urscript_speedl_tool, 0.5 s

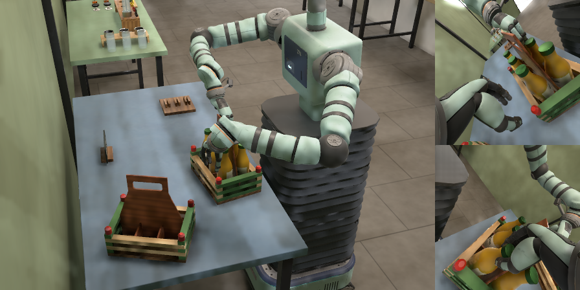R 21 857 1425, -2 100 -1, 43 0 -90, 18, tips 13 23 104, 18 54 105, 3 54 105. L -22 858 1214, 0 100 1, 53 1 -85, 35, tips 13 -15 104, 18 -64 105, 3 -63 105. Base. Camera 1019, 0 54 84, 100 1 0

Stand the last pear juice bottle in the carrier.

speedl(in_tool([-0.001, 0.000, 0.006, 0.00, 0.00, 0.00]), a=5) # right
rq_move(195) # right
set_thumb([-0.002, -0.023, 0.006]) # right
set_index([0.001, 0.016, 0.004]) # right
set_middle([0.000, 0.008, 0.002]) # right
speedl(in_tool([0.000, 0.000, 0.000, 0.00, 0.00, 0.00]), a=5) # left
rq_move(142) # left
set_thumb([0.000, 0.000, 0.000]) # left
set_index([0.000, 0.000, 0.000]) # left
set_middle([0.000, 0.000, 0.000]) # left
set_base([0.000, 0.000, 0.000])
